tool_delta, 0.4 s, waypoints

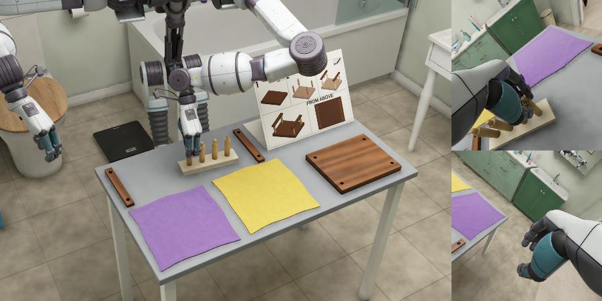R -504 1102 1311, 1 100 1, 66 0 -75, 40, tips 21 28 153, 34 88 155, 9 89 154. L -98 1326 1592, 0 100 1, -39 0 92, 10, tips 21 -43 152, 34 -77 154, 9 -71 154. Base. Camera 2221, 2 64 77, 100 -2 0

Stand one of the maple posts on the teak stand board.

Rt500500500i500500499m501500500 L501499485500500500490t501490497i498508498m500502499 B500500500
